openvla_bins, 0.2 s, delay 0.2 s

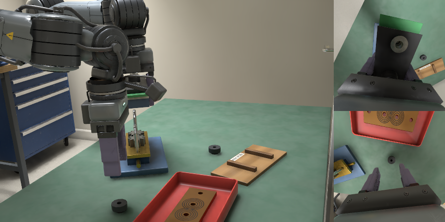R -93 91 680, 6 95 29, -6 30 -95, 54. L -73 -24 898, 7 95 30, 99 -9 8, 60. Base. Camera 1237, -6 -95 -29

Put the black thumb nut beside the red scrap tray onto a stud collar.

128 130 128 128 126 127 146 128 138 130 128 128 128 137 128 128 128
